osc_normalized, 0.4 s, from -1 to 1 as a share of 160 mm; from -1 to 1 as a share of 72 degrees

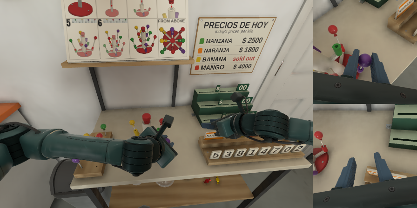R 474 -246 136, 71 29 -64, 38 -93 0, 37. L 417 -72 117, 64 -44 -64, -74 -59 -33, 24. Base. Head -5 35. Camera 117 -7 497, 81 -7 -58, -8 -100 0

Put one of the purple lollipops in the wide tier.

[0.000, 0.000, 0.000, 0.000, 0.000, 0.000, 0.33, 0.005, 0.007, -0.056, 0.005, -0.006, 0.000, 0.64, 0.000, 0.000, 0.000, 0.000, 0.000]
